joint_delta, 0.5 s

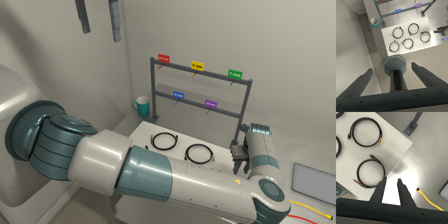R joints 49 63 -63 83 76 -68 162, 607 -517 97, 14 9 -99, 58 -82 1, 35. L joints 140 17 -101 101 -43 88 -102, 443 10 640, 0 0 -100, 0 -100 0, 128. Torso joints 860. Camera -92 -582 917, 67 41 -62, 53 -85 0

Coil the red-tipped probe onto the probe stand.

R523446464497454412515500 L501499501501501500501500
